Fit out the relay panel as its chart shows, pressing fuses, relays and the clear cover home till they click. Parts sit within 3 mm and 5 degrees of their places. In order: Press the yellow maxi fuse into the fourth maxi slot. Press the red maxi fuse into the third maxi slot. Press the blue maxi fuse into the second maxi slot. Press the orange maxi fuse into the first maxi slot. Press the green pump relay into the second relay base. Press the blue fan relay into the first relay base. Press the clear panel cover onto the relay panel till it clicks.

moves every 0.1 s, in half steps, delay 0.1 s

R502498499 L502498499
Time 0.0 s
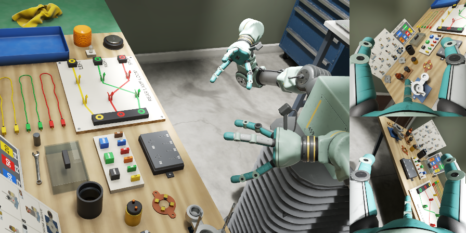C540 R581683528461536415408480533142t500418647i571541647m429541647e624726598 L563653408410535525525494597142t500582647i571459647m429459647e647663338

B502498501
B506491505
B513482510
B520472515
B527464520
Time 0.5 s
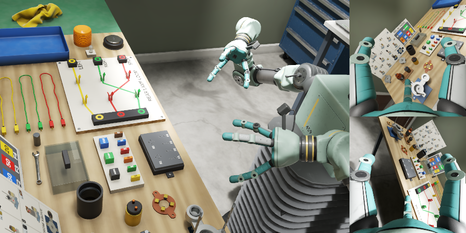C540 R577683529463536415407479532142t500418647i571541647m429541647e619726600 L561653408409534524523494597142t500582647i571459647m429459647e646663340

B533456524
B537451527
B540447529
B542445531
B543444532
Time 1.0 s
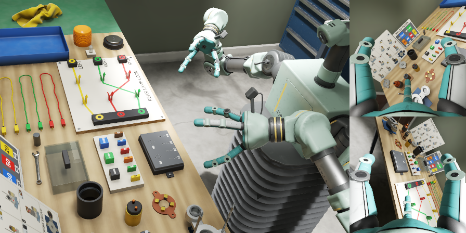C540 R546683541472536411405480522142t500418647i571541647m429541647e580726615 L542653419407535514513494599142t500582647i571459647m429459647e634663360

B542444531
B540446529
B537450527
B533456525
B528463521
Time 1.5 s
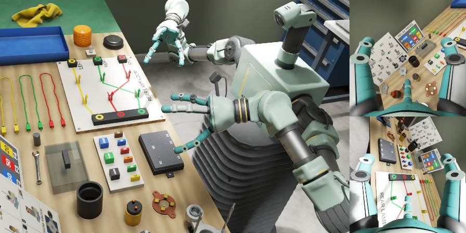C540 R514684549481536409403480512142t500418647i571541647m429541647e541726626 L523653427406535505503495600142t500582647i571459647m429459647e622663378

B522470517
B516479512
B509488506
hold
hold
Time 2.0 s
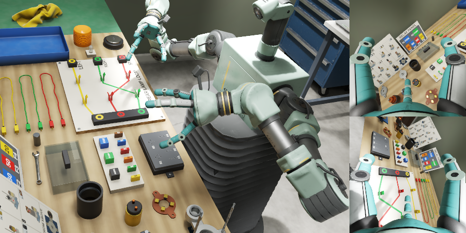C540 R503684551485536408402480508142t500418647i571541647m429541647e527726628 L516653429406535501499495600142t500582647i571459647m429459647e617663384

hold
hold
hold
R494498493503506497500t500504500i497498500m503498500 L503498495
R492496481506512492500t500512500i490494500m510494500 L510496484
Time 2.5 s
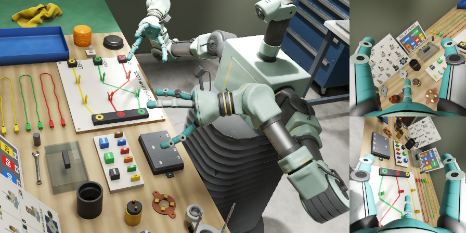C540 R503683550484536408402480509142t500418647i571541647m429541647e527726628 L517653429406535502500494600142t500582647i571459647m429459647e616663384

R487494464512522486500i490494500m510494500 L520494471
R481494449516528483500t500510499i491495499m509495499 L524494461
R473496431518532482500t500507499i491495499m509495499 L527494452
R468498416517532480500t500506500i490495500m510495500e420414472 L528494448
R470500400517532480500t500505500i489494500m511494500e401422436 L529494445
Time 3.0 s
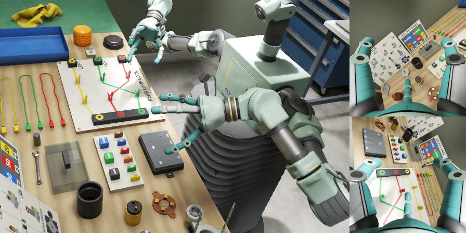C540 R498683540473548417404489525111t500435646i555532646m445532646e517712629 L521652421406535501499494600142t500582647i571459647m429459647e624665383

R475502390515532481500t500506500i489494500m511494500e393424401 L529494445
R483504380517532480500t500507500i490494500m510494500e390422372 L531492443
R491508373517532480500t500508500i490494500m510494500e398424355 L531492443
R501510370517534480500t500508500i490494500m510494500e409420344 L533492442
R509512370518534482500t500509500i490494500m510494500e424416339 L531492445
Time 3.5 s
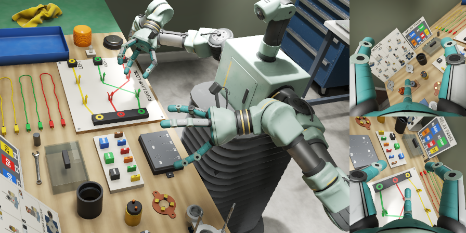C540 R494686516464562430411499545081t500445646i540523647m460523647e496697605 L526651410406535501499494600142t500582647i571459647m429459647e635668383

R516514372518534482500t500509500i490494500m510494500e441406346 L530492447
R522516372519532480500t500510500i490494500m510494500e458392354 L527492452
R525520374519532480500t500512500i490494500m510494500e474388358 L523494460e520504504
R527522375519532480500t500512500i490494500m510494500e489390359 L518494470e520506502
R528524377517534480500t500512500i494497500m506497500e503398357 L513496481e511502503
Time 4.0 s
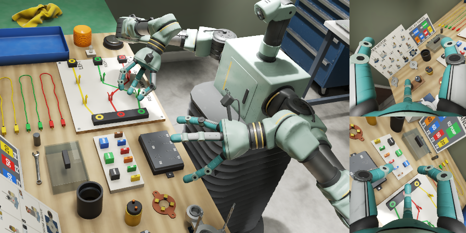C540 R497690490460575448424504564049t500461647i525515647m475515647e488676574 L531650400406535502500494600142t500582647i571459647m429459647e642670384

R528524379517534480500t500512500i495497500m505497500e516404359
R529526381517534480500t500512500i497498500m503498500e528416358
R529530381517532480500t500502499i495497498m505497498e538440355
R527538383516532478500t500513494i480488490m520488490e545464357 L501496504
R528546385516532478500t500502500i499499500m501499500e552480359
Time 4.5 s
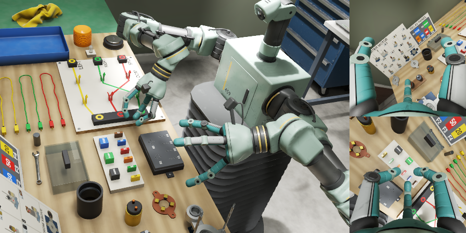C540 R503696466462587468441504581025t500475645i516509644m484509644e493660545 L532651398406535501499494600142t500582647i571459647m429459647e643670384

R525556390516534478500t500515495i485492492m515492492
R524568399517532480500t500494503i510506505m490506505
R518576421516530483500t500498502
R514582443512524486500i511506505m489506505
R507574469507518489500
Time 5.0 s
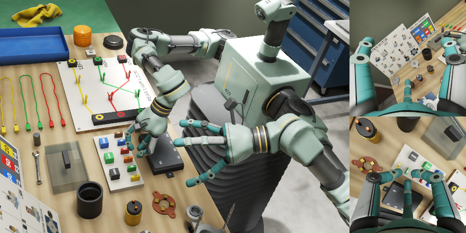C540 R507711447469594487461500592026t500478646i518510646m482510646e503662522 L532651398406535501499494600142t500582647i571459647m429459647e643670384

R504566486
R501550498
R502536501
R503520503
hold
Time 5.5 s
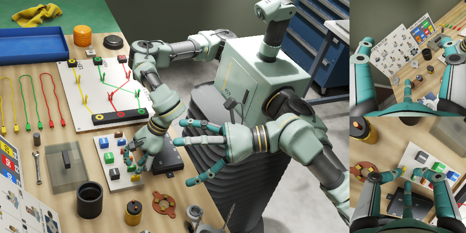C540 R507721445471595489465500594028t500478646i519511646m481511646e504669519 L532650399406535502500494600142t500582647i571459647m429459647e643670384

hold
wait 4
R501496504 L502494506
R502496506
hold
L502494506
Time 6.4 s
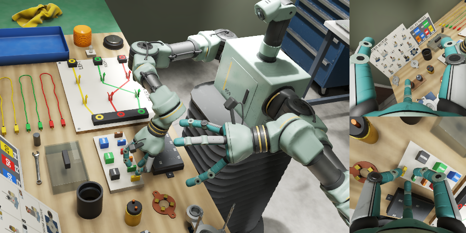C540 R508722445471595489465500594028t500478646i519511646m481511646e504670519 L532650399406535501499494600142t500582647i571459647m429459647e643669384

R501496504
hold
hold
R501508502
R503520503
R503530503
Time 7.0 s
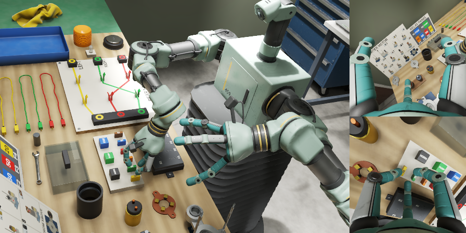C540 R508723445471595489465500594028t500478646i519511646m481511646e504670519 L532650399406535501499494600142t500582647i571459647m429459647e643669384

R503532503
R501534504e502518493
R501536502e501514498
R501532504e500510500
R501526504
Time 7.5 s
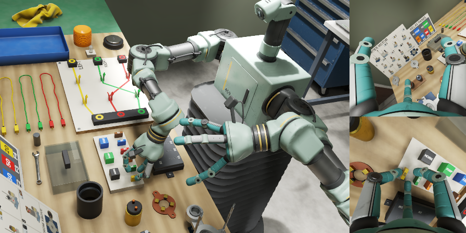C540 R508729445471595489465500594028t500478646i519511646m481511646e504673519 L532650399406535502500494600142t500582647i571459647m429459647e643669384

R501514504
hold
hold
hold
R501498502t500504500i497498500m503498500
R501500502i496498500m504498500
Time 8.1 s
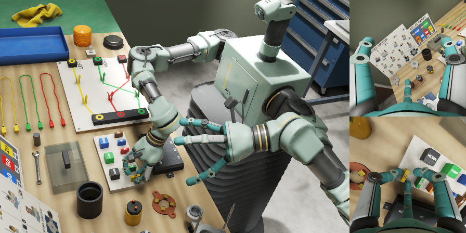C540 R508732445471595489465500594028t500478646i519511646m481511646e504675519 L532650399406535502499494600142t500582647i571459647m429459647e643669384

Rt500504500i496498500m504498500
Rt500504500i496498500m504498500
Rt500504500i496498500m504498500
Rt500504500i496498500m504498500
Rt500499500i496497500m504497500
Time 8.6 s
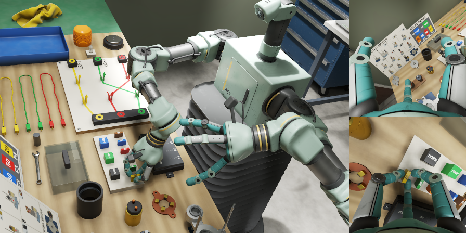C540 R508733445471595489465500594016t500484647i514508647m486508647e504675519 L532650399406535501499494600142t500582647i571459647m429459647e643669384

Rt500499500i496497500m504497500
Ri495497500m504497500
Ri495497500m505497500
Ri495497500m503498500
Ri495497499m500500499
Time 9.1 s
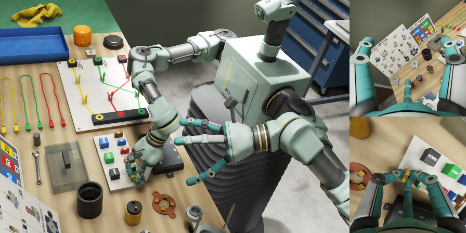C540 R508733445471595489465500594009t500482647i509505647m491505647e504675519 L532650399406535501499494600142t500582647i571459647m429459647e643669384

Rt500516492i482489487m517490487
Rt500530482i469481470m533481470
R503488503t500538471i461477452m540476453
R503472503m539477455
R505450509t500536473
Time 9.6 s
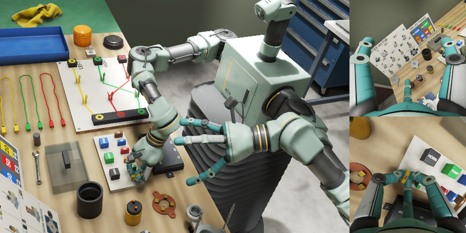C540 R508732445471595489465500594001t500486645i504504645m495504644e504674519 L532650399406535502499494600142t500582647i571459647m429459647e643669384

R508432519t500535474
R517430543
R531442574
R541462601
R548480617
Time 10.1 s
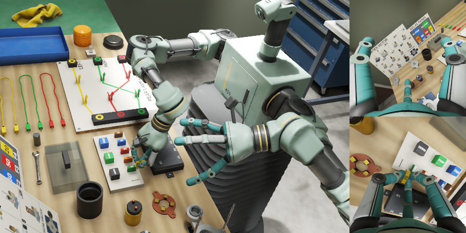C540 R512720454471595489465500593001t500486645i504504645m495504645e500665526 L532650399406535502500494600142t500582647i571459647m429459647e643669384

R550492625e466496569
R551498627e470504566
R551498627e473508562
R550498625
R548504617502500499500
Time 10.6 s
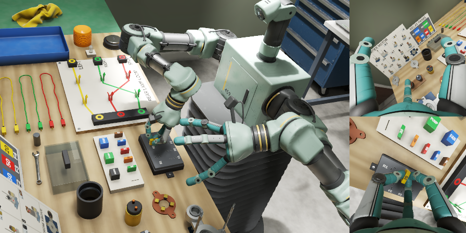C540 R522719479471595488464500593001t500486645i504504645m495504645e494665539 L532650399406535502500494600142t500582647i571459647m429459647e643669384

R542512604
R532520580
R522524552
R513522529
hold
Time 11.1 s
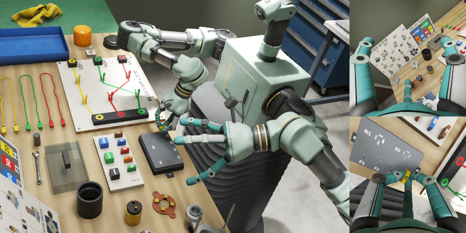C540 R528723494471595489464500593001t500486645i504504645m495504645e492667545 L532650399406535502500494600142t500582647i571459647m429459647e643669384

hold
hold
hold
R499500502502498499500
R498502501
R498506501
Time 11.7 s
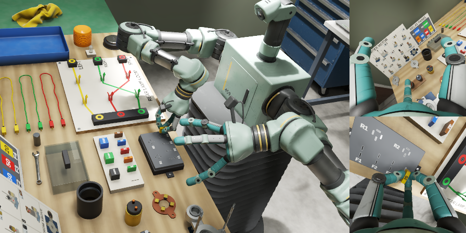C540 R528724494471595490464499593001t500486645i504504645m495504645e492668546 L532650399406535501499494600142t500582647i571459647m429459647e643669384

R500510500
R501512502
R501514502
R501516504
R501518504
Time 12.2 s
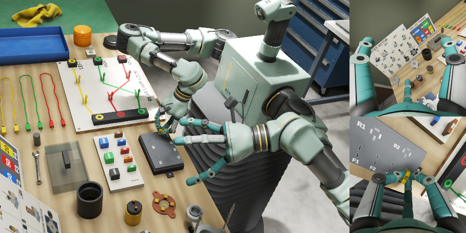C540 R528727494471595490464499593001t500486645i504504645m495504644e491670545 L532650399406535501499494600142t500582647i571459647m429459647e643669384

R501522504
R501524504
R501524504
R501526504
hold
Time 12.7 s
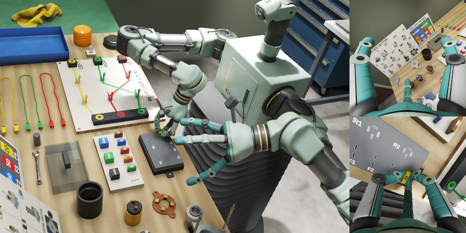C540 R528729494471595489464499593001t500486645i504504645m495504644e491672545 L532650399406535501499494600142t500582647i571459647m429459647e643669384

R501518504502500499500
hold
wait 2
R499506504t500527482i468480467m531480469
R499496504t500510495i487492491m512492492
R499494504t500499500i501500500m499500500
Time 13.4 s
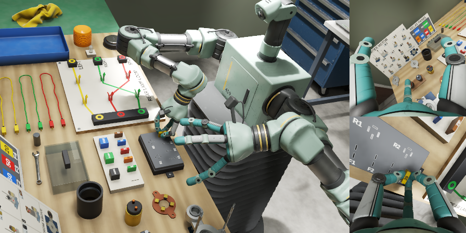C540 R528730494471595489464499593001t500486645i504504645m495505644e491672545 L532650399406535501499494600142t500582647i571459647m429459647e643670384

Rt500498500i501501500m499501500
Rt500498500i502501500m498502500
Rt500497499i503502499m498502499
Rt500494500i509504500m492504501
Rt500493500i509504500m492503501
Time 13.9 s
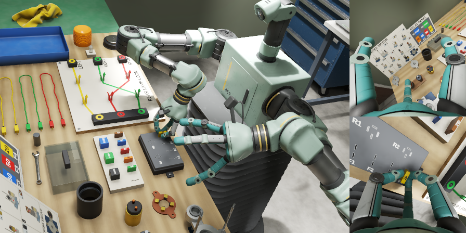C540 R528729494471595490464499593009t500482645i507506646m492506645e491671545 L532650399406535502499494600142t500582647i571459647m429459647e643669384

R502492501t500497501i508503501m492503502
R502478501t500501501
R498460501t500504501
R490442495
R475438485t500499500i503501500m497501500
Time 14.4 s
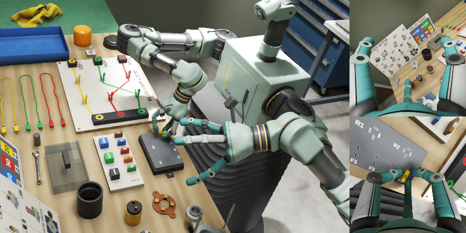C540 R528727494471595490464499593024t500478646i517510646m484510646e492669545 L532650399406535502499494600142t500582647i571459647m429459647e643669384

R448450468499500502500e499472517
R425468454
R410484444497500505500i501501500
R404492439
R404498439495502506500
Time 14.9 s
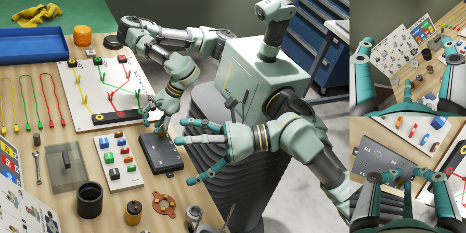C540 R517718487470595490464499593028t500477646i519511646m481511646e491663548 L532650399406535501499494600142t500582647i571459647m429459647e643670384

R409506440495502506500
R419518447495500506500
R435530459495500506500
R460534477
R480530489
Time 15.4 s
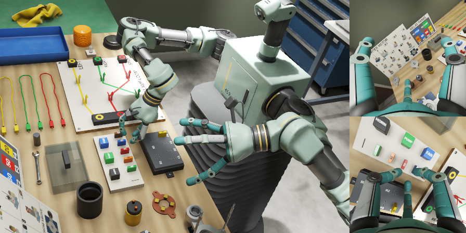C540 R498721474467594488464500593028t500477646i519511646m481511646e491666547 L532650399406535501499494600142t500582647i571459647m429459647e643670384

R496520499
hold
hold
hold
R501508502
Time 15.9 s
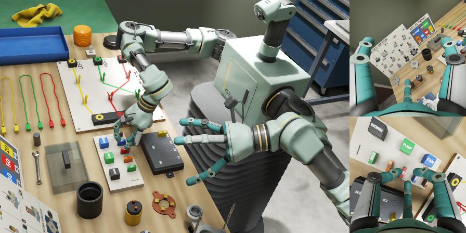C540 R497725474466593487465500593028t500477646i519511646m481511646e491668547 L532650399406535502499494600142t500582647i571459647m429459647e643670384

R502520501
R502532501e499530496
R502538501e499534496
R501534502e499536496
R501524502
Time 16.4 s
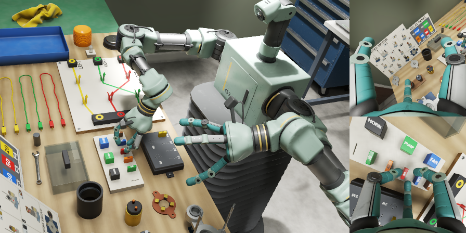C540 R497730473466593487465500594028t500477646i519511646m481511646e491673546 L532650399406535501499494600142t500582647i571459647m429459647e642670384

hold
hold
R503502503
hold
R501500502
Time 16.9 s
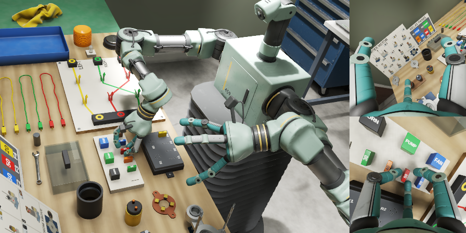C540 R497732473466593487465500593028t500477646i519511646m482511646e491675546 L532650399406535501499494600142t500582647i571459647m429459647e643669384

Rm498500501
Rt500504500i496498500m502498501
hold
Rt500504500i496498500m503498501
Rt500504500i496497500m503498500
Rt500504500i496497500m504497500
Rt500504500i496497500m504497500
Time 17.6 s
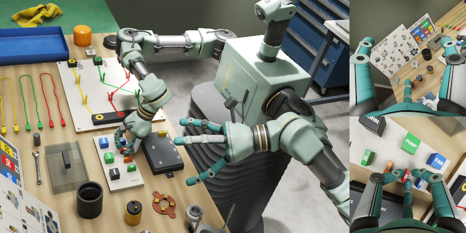C540 R497733473466593487465500593017t500483646i515509647m486508646e491675546 L532650399406535502499494600142t500582647i571459647m429459647e643669384

Rt500504500i496497500m504498500
Rt500499500i495497500m504498500
Ri495497500m499500500
Ri494497499
Rt500508497i491495495m508495496
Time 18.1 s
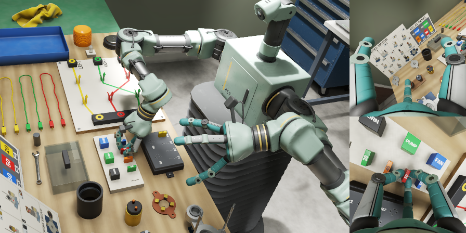C540 R497733473466593487465500594011t500482647i509505647m489507647e491675546 L532650399406535502499494600142t500582647i571459647m429459647e643669384

Rt500524487i475485480m527484480
Rt500535476i465478462m539478462
Rt500537471i463477454m538477456
Rt500536472i463477455
Ri463477456
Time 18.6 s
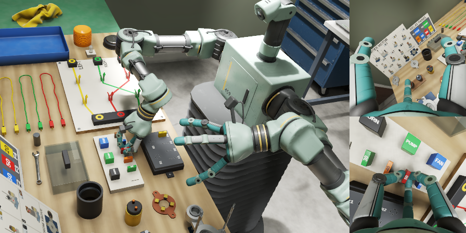C540 R497733473466593487464500593002t500487645i504505645m495505644e491675546 L532650399406535501499494600142t500582647i571459647m429459647e643669384

Rt500535473
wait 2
R501480504
R501462504
R504436505
R513420509
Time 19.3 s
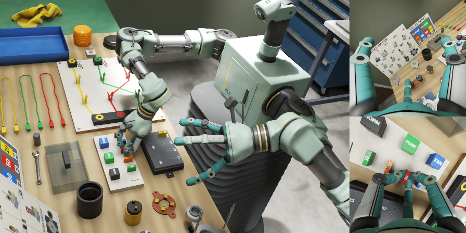C540 R497730473466593487465500594002t500487645i504505645m495505644e491672546 L532650399406535502499494600142t500582647i571459647m429459647e643669384

R541422517
R573436528
R601460538
R616478544
R621492547e512492465
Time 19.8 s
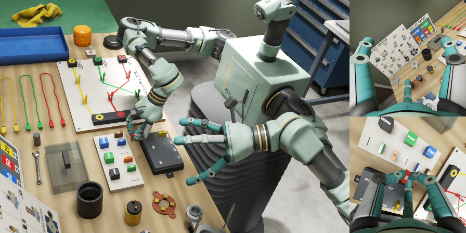C540 R508717477466593487464500593002t500487645i504505645m495505644e493662545 L532650399406535502500494600142t500582647i571459647m429459647e643669384

R618502546e515504454
R602516540
R581530532
R553538522
R527536513
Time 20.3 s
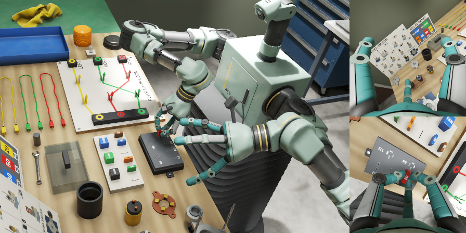C540 R529720485466593487464500593002t500487645i504505645m495505644e495664536 L532650399406535502499494600142t500582647i571459647m429459647e643669384

R511524507
hold
hold
hold
hold
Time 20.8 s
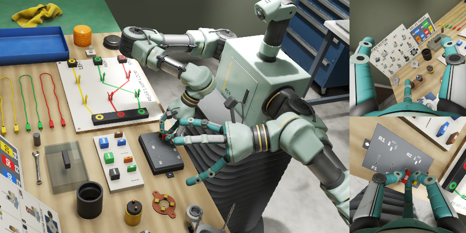C540 R531724486466593487465500594002t500487645i504505645m495505644e495667535 L532650399406535502499494600142t500582647i571459647m429459647e643669384

R500500500504502499500
R500502500505502496500
R500506500
R501508502504502499500
R501510502
R501512504
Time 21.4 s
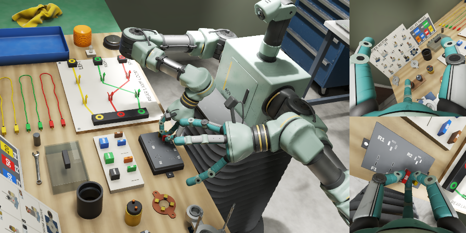C540 R531725486468594490466498594002t500487645i504505645m495505644e496667535 L532650399406535501499494600142t500582647i571459647m429459647e643669384

R501516504
R501518504
R501522504
R501524504
R501524504m536477458
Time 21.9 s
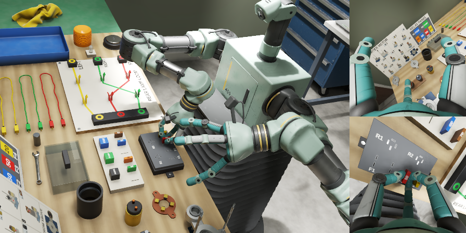C540 R531728486467594490466498594002t500487645i505505645m495505644e496669534 L532650399406535501499494600142t500582647i571459647m429459647e643669384

R501526504t500534474
hold
hold
hold
R499506504t500519489i477486481m521486482
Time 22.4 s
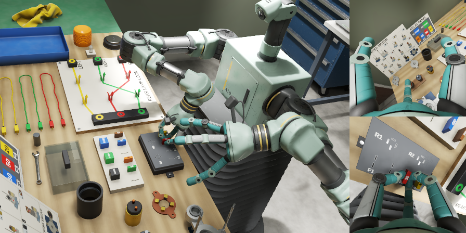C540 R531730485467594490466498594002t500487645i505505645m496505644e496670534 L532650399406535501499494600142t500582647i571459647m429459647e643669384

R499496504t500500501i499500500m501500500
R499494504t500499500i501501500m499501500
Rt500498500i502501500m498501500
Rt500497499i502501499m498501499
Rt500495500i507503500m494503500
Rt500494500i508503500m492503501
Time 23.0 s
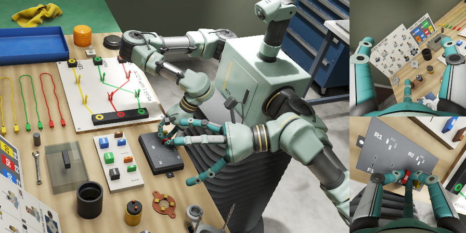C540 R531729486467594491466498594009t500483645i508507645m492507644e496670534 L532650399406535502499494600142t500582647i571459647m429459647e643669384

Rt500495501i508503501m492502502
R501488502t500499501i505501501
R501472502t500502501m496500501
R494454502i502500501
R484438501
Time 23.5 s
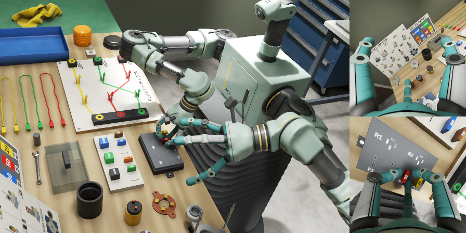C540 R531727486467594490466498594023t500479646i516510646m484509646e496667535 L532650399406535502499494600142t500582647i571459647m429459647e643669384

R460440499t500498500i503502500m497502500e487468539
R428454497498498501500
R401474496i502501500
R386488495
R381496494498500501500
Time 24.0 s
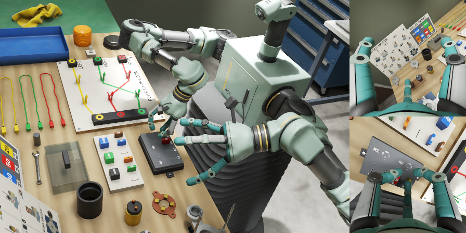C540 R522718485467594490465498594028t500478647i519511646m481511646e493663542 L532650399406535502499494600142t500582647i571459647m429459647e643669384

R381500494496498501500
R389508494
R403522498
R429532499
R458534500
